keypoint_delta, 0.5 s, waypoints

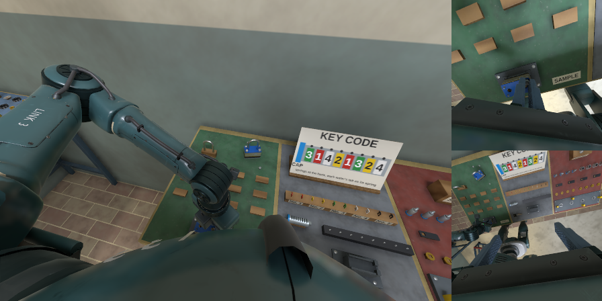R 312 35 159, 0 100 0, 97 0 -24, 110. L -25 488 176, 0 100 0, 71 0 -70, 8. Base. Head 14 48. Camera 1406, 0 74 67, 100 0 0

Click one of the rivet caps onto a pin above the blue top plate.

R500500500 L500502500494501505506501494 B501500500 E500500
